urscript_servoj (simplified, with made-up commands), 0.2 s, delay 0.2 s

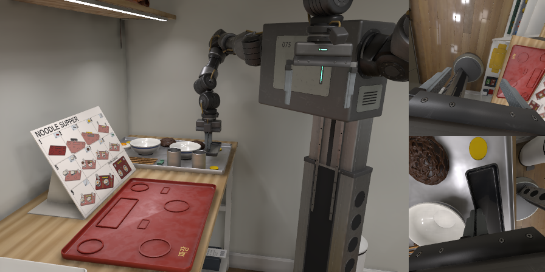R joints 71 112 -129 130 -37 -27 47, 90 -525 862, 0 0 -100, -72 70 0, 2. L joints 137 39 -107 139 -70 34 -128, 359 236 1207, 0 0 -100, 66 -75 0, 110. Torso joints 815. Base. Camera 979 697 1324, -56 -79 -26, -82 57 2
right: servoj([1.2456, 1.9489, -2.2595, 2.2750, -0.6499, -0.4672, 0.8190])
right: rq_move(250)
left: servoj([2.3994, 0.6732, -1.8678, 2.4239, -1.2297, 0.5956, -2.2313])
left: rq_move(0)
set_torso([0.815])
set_base([0.000, 0.000, 0.0000])

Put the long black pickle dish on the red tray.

right: servoj([1.1554, 1.9495, -1.7428, 2.4124, -1.0668, -0.2993, 1.1456])
right: rq_move(255)
left: servoj([2.4011, 0.6715, -1.8673, 2.4204, -1.2304, 0.5992, -2.2333])
set_torso([0.814])
set_base([0.000, 0.000, 0.0003])
